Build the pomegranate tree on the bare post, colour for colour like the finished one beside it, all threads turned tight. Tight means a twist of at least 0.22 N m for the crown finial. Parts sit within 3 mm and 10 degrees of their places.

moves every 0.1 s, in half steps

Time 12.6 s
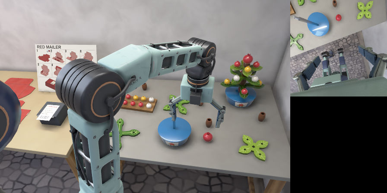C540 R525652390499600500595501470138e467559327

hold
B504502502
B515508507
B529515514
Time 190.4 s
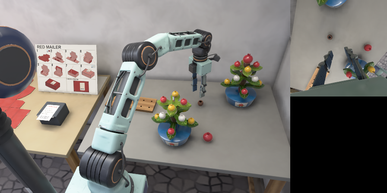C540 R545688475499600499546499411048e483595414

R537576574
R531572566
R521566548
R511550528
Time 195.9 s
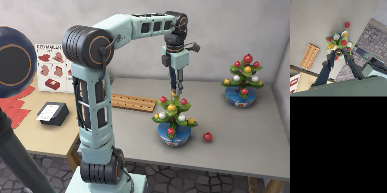C540 R513649437500600500547500412030e457561370

hold
hold
hold
R490508495
R481518490
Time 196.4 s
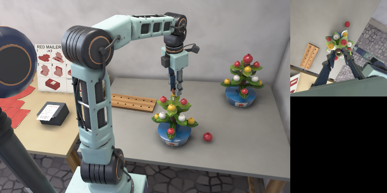C540 R512651436500600500546500411030e457560370

R484524490
R493528495
R499532498
R500532500
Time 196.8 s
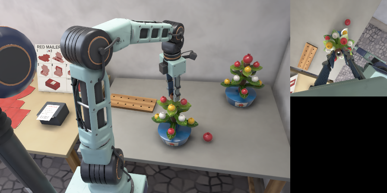C540 R510657435500600500546500411030e457560369

R500530500
R500530500
R501524502
R500516500
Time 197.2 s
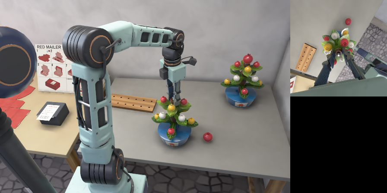C540 R510662435500600500546500411030e457561371

R500508500
hold
hold
R498506501500500500512
hold
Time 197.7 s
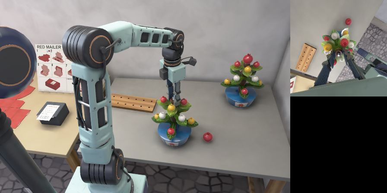C540 R510663435500600500546500411033e457561371

hold
R500500500
R502490499
R502470499
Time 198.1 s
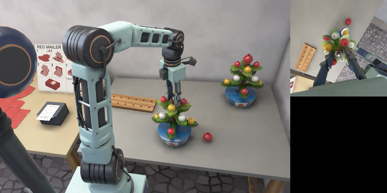C540 R510662435500600500546500411042e457561371

R503444500500498500500
R506422500500496500500
R515426503500494500500
R530448504498492501500
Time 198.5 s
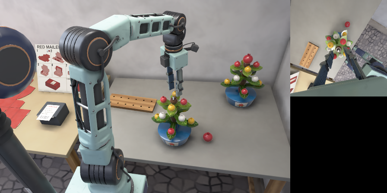C540 R512648435500600501549500413042e457560368

R546484508498492501500
R560520511500490500500
R569546512500488500500
R574562512500486500500
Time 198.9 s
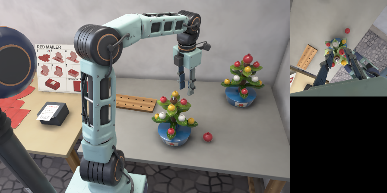C540 R524650437500600500555500417042e462563377

R579572511500486500520
R577574510500484497500
R571576502500486497500
R562582492502486499500
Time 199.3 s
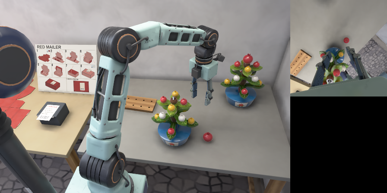C540 R542668439499600499565500424062e472570389

R548586476502490499500
R531588460502494499500
R516588454e516512510
R509590455
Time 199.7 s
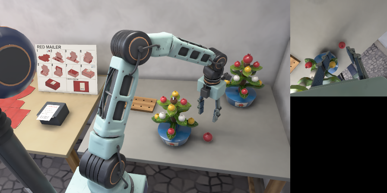C540 R548685432499600500568501427062e479575393

R507586465
R506570479
R501550492
R499532498
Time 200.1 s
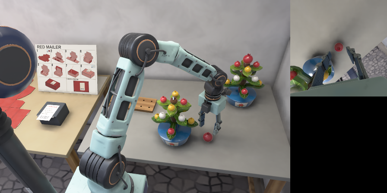C540 R548702426499600500568500427062e484579396

R500516500
hold
hold
hold
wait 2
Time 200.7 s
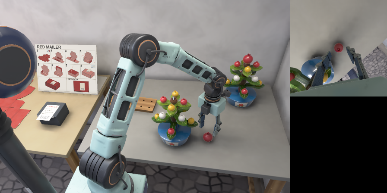C540 R549703426500600500568500427062e484580397

R500518500
R500538500
R500550500
R500552500
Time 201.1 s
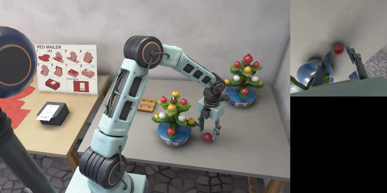C540 R548710426499600500568500427062e487583399

R500540500
R498524501
hold
R500502500
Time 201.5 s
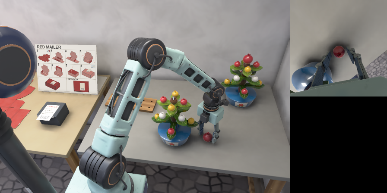C540 R548716426500600500568500427062e489585401

hold
R502500499500500500472
hold
R500500500
hold
